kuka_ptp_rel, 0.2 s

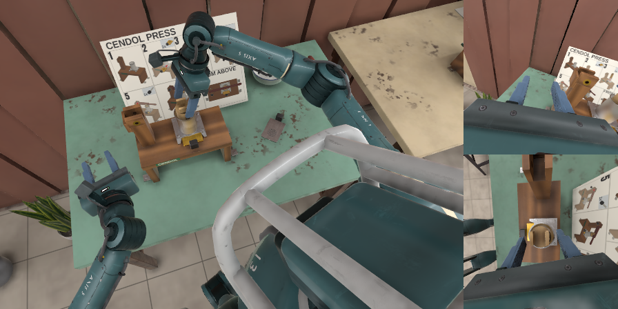R joints 86 18 -66 69 -90 94 -35, 558 -38 245, 1 34 -94, 100 -8 -2, 62. L joints 32 52 -40 135 -2 -69 -118, 518 216 251, 98 -2 -20, -2 -100 0, 44. Torso joints 344. Base. Camera 109 106 848, 37 -24 -89, -55 -83 0

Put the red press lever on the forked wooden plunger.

R: PTP_REL {A1 0.54, A2 2.58, A3 0.47, A4 1.86, A5 0.62, A6 1.35, A7 2.78}
L: PTP_REL {A1 0.03, A2 -0.05, A3 -0.03, A4 -0.10, A5 0.01, A6 0.04, A7 -0.03}
